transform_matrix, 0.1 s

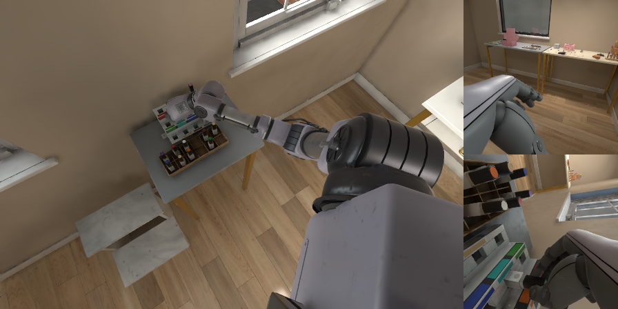R 562 -443 920, 57 -38 -73, 55 83 0, 10, tips 15 34 124, 22 60 125, 5 58 125, -12 43 55, -28 40 50. L 514 413 1033, 63 9 -77, 4 -100 -9, 96, tips 15 12 123, 26 -105 124, 5 -106 125, -16 -106 122, -40 -102 103. Base. Camera 181 -55 1655, 14 -37 -92, -94 -35 0
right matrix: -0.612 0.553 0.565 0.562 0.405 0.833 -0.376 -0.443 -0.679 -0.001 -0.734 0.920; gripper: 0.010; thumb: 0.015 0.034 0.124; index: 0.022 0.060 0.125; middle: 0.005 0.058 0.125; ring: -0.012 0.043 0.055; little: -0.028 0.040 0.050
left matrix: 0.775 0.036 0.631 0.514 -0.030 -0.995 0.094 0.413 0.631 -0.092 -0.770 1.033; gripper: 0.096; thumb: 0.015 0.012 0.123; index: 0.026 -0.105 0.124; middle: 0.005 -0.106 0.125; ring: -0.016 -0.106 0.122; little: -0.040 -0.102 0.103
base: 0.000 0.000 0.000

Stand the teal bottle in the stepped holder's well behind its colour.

right matrix: -0.614 0.553 0.563 0.561 0.406 0.833 -0.376 -0.443 -0.677 -0.002 -0.736 0.918; gripper: 0.011; index: 0.022 0.061 0.125; middle: 0.005 0.059 0.125; little: -0.027 0.040 0.051
left matrix: 0.775 0.036 0.631 0.514 -0.031 -0.995 0.094 0.413 0.631 -0.092 -0.770 1.033
